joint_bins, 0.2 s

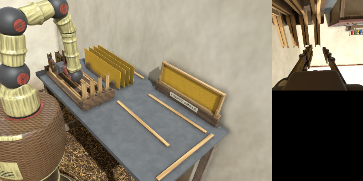R joints 22 11 64 100 105 88 6, 524 95 175, 59 81 -1, -81 59 0, 40. Torso joints 265. Base. Camera -699 -638 895, 81 11 -58, 19 -98 8

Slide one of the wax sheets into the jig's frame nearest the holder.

138 135 103 108 70 115 166 43 128 128 128 128
